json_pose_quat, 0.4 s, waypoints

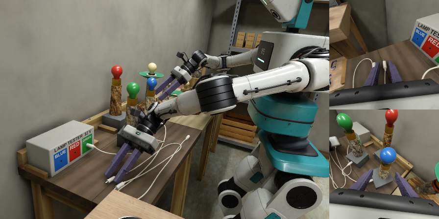R 542 -121 919, 63 31 -71, 44 -90 0, 82. L 581 349 778, 36 67 -64, 88 -47 0, 32. Base. Camera 368 910 1239, 12 -93 -35, -98 -17 10
{"right": {"position": [0.542, -0.121, 0.919], "rotation": [0.084, -0.901, -0.209, -0.372], "gripper": 0.082}, "left": {"position": [0.581, 0.349, 0.778], "rotation": [0.217, -0.778, -0.466, -0.362], "gripper": 0.032}, "base": [0.000, 0.000, 0.000]}

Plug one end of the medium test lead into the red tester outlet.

{"left": {"position": [0.582, 0.348, 0.778], "rotation": [0.216, -0.778, -0.465, -0.362], "gripper": 0.003}}
